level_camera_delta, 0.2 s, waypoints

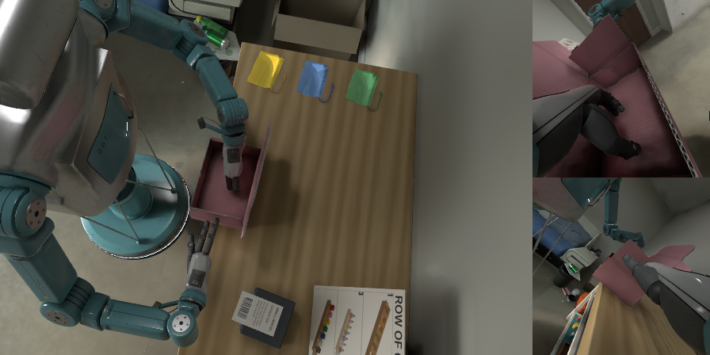R -82 1087 124, 13 86 49, 22 -51 83, 31, tips 57 104 74, 27 143 98, 4 156 99. L -17 1102 361, 0 100 0, -13 0 99, 66, tips 15 -6 125, 21 -86 125, 4 -88 125. Base. Camera 1919, 8 95 30, 100 -8 0

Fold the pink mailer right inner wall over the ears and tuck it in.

R509477500499496501501t498500500i501502498m500500499 L499513503501500501501t500500500i500499500m500500500 B500500500
